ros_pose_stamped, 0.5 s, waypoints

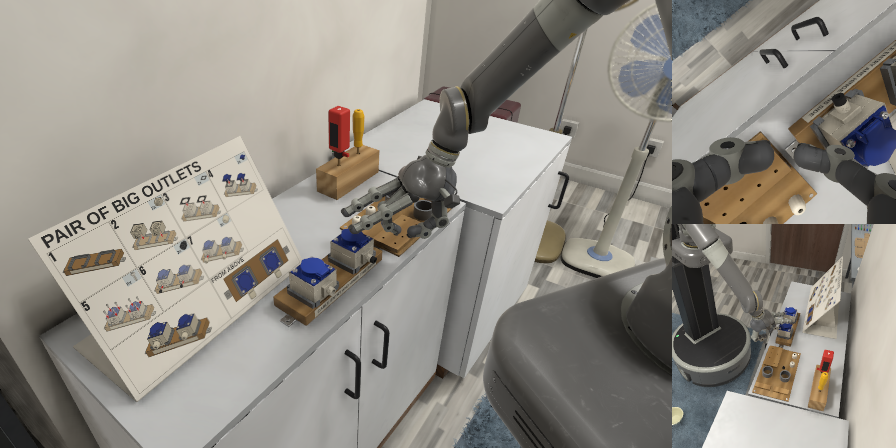R 610 0 79, 4 35 -94, 12 93 35, 16, tips 0 -21 158, 30 125 157, 0 18 160, -30 124 157. Base. Camera -88 411 674, 76 -29 -58, -36 -93 -1
pose: {position: {x: 0.6098, y: 0.0003, z: 0.0788}, orientation: {x: 0.064, y: 0.982, z: 0.177, w: 0.007}}
gripper: {position: 0.0158}
thumb: {thumb_x: 0.0000, thumb_y: -0.0206, thumb_z: 0.1579}
index: {index_x: 0.0303, index_y: 0.1249, index_z: 0.1568}
middle: {middle_x: 0.0000, middle_y: 0.0185, middle_z: 0.1604}
ring: {ring_x: -0.0303, ring_y: 0.1244, ring_z: 0.1568}
base: {forward: 0.0000, left: 0.0000, turn_left: 0.000}

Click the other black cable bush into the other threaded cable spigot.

pose: {position: {x: 0.7128, y: -0.0344, z: 0.0591}, orientation: {x: 0.391, y: 0.919, z: 0.041, w: 0.018}}
gripper: {position: 0.0142}
thumb: {thumb_x: 0.0000, thumb_y: -0.0203, thumb_z: 0.1582}
index: {index_x: 0.0303, index_y: 0.1248, index_z: 0.1572}
middle: {middle_x: 0.0000, middle_y: 0.0182, middle_z: 0.1605}
ring: {ring_x: -0.0303, ring_y: 0.1247, ring_z: 0.1565}
base: {forward: 0.0002, left: 0.0000, turn_left: 0.000}
